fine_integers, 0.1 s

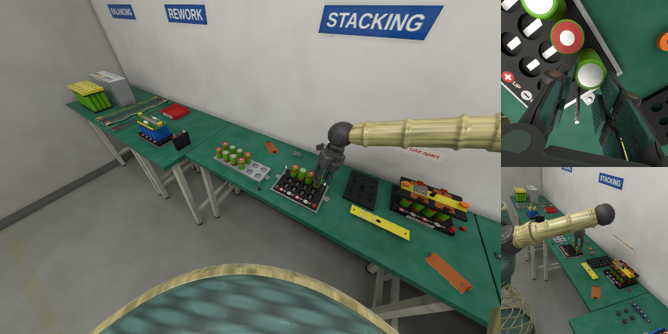R 673 -219 87, 0 -1 -100, 24 -97 1, 31. Camera 131 13 644, 70 12 -70, 17 -99 0
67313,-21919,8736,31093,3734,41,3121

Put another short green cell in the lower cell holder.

67289,-21982,7921,31096,3735,80,2217
